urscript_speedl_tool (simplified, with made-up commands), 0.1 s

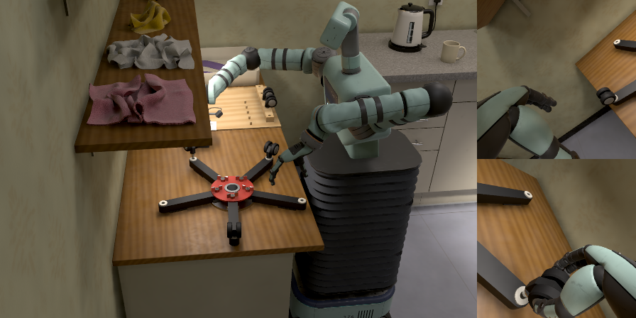R -186 1014 1712, 2 100 1, -81 2 -59, 38, tips 14 13 105, 20 64 105, 4 63 105. L 140 812 1186, 0 100 0, 96 0 28, 81, tips 13 10 103, 18 -89 104, 3 -90 105. Base. Camera 1123, 0 54 84, 100 0 0

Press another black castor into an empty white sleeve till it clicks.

right: speedl(in_tool([0.000, 0.000, 0.000, 0.00, 0.00, 0.00]), a=5)
right: rq_move(182)
right: set_thumb([0.000, 0.000, 0.000])
right: set_index([0.000, 0.000, 0.000])
right: set_middle([0.000, 0.000, 0.000])
left: speedl(in_tool([0.000, 0.000, 0.000, 0.00, 0.00, 0.00]), a=5)
left: rq_move(0)
left: set_thumb([0.000, 0.000, 0.000])
left: set_index([0.000, 0.000, 0.000])
left: set_middle([0.000, 0.000, 0.000])
set_base([0.000, 0.000, 0.00])
